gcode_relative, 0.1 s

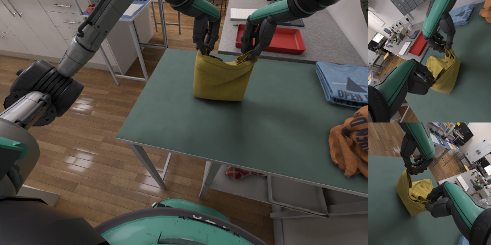R 516 -50 1079, 0 0 -100, 81 59 0, 0, tips 17 44 122, 22 59 125, 4 58 124, -13 53 122, -28 55 109. L 509 76 1080, 0 0 -100, -83 56 0, 0, tips 15 -48 120, 22 -56 125, 5 -55 124, -13 -53 122, -28 -55 109. Base. Head 15 50. Camera 118 20 1307, 54 17 -83, 26 -97 -3

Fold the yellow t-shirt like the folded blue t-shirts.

G4 P0
